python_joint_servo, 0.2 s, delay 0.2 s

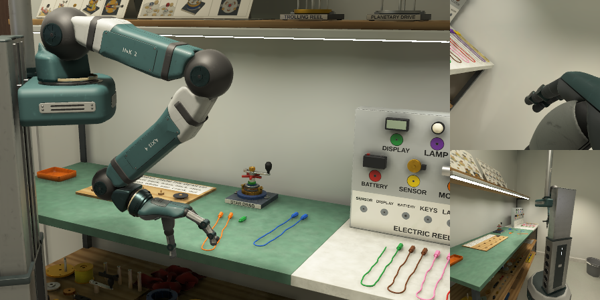R joints 32 96 134 -115 3, 310 -137 958, 42 -22 -88, 72 -51 47, 96, tips 15 -12 123, 21 106 124, 4 106 125. Torso joints 935. Base. Camera 154 -1318 1462, 19 95 -23, 98 -19 0
arm.servo_j([0.561, 1.683, 2.330, -2.010, 0.055])
arm.gripper.move(0.096)
arm.move_thumb(0.015, -0.012, 0.123)
arm.move_index(0.021, 0.106, 0.124)
arm.move_middle(0.004, 0.106, 0.125)
torso.move(0.935)
base.move(0.000, 0.000, 0.000)

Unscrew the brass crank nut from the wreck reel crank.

arm.servo_j([0.560, 1.684, 2.331, -2.012, 0.055])
base.move(0.024, 0.001, 0.077)
